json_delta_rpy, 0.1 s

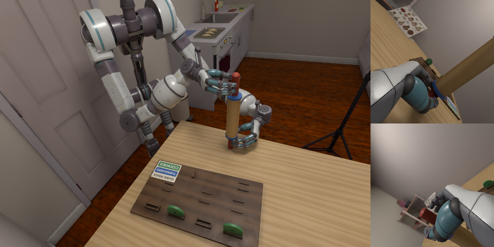R 700 123 381, 82 57 -2, 57 -82 -2, 56, tips 22 20 153, 34 96 155, 9 96 155. L 701 137 69, -37 -92 -11, -93 37 0, 23, tips 21 -36 153, 29 -79 155, 6 -80 155. Base. Camera 1195 -381 773, -68 36 -64, 55 83 -11

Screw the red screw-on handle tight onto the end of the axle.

{"right": {"position": {"x": -2.7, "y": -2.3, "z": 0.6}}, "left": {"grip": 0.07}}
